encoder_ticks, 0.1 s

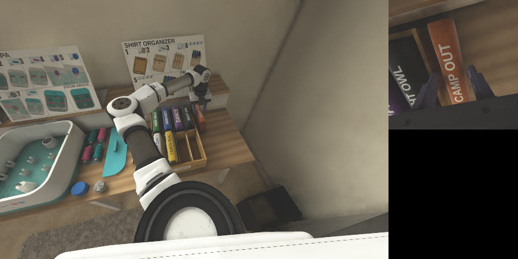R joints -37 93 92 88 87 88 119, 800 -71 118, 0 1 -100, 16 -99 -1, 50. Torso joints 637. Base. Camera 245 -5 642, 62 -4 -78, -7 -100 0
1631,3103,3099,3053,3043,3052,3402,50,637,0,0,2048

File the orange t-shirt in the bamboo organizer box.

1631,3089,3114,3055,3059,3034,3400,50,637,0,0,2048
